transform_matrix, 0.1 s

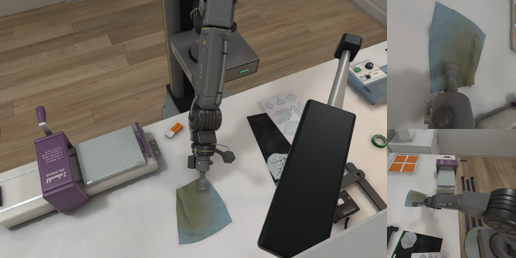R 620 -285 763, 68 -35 -64, 27 -70 66, 40. Base. Camera 908 -431 1535, -52 22 -83, 40 92 -1
matrix: 0.682 0.266 0.681 0.620 0.624 -0.698 -0.351 -0.285 0.383 0.664 -0.642 0.763; gripper: 0.040
base: 0.000 0.000 0.000

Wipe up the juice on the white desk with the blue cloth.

matrix: 0.682 0.267 0.680 0.619 0.623 -0.699 -0.351 -0.285 0.382 0.664 -0.643 0.754
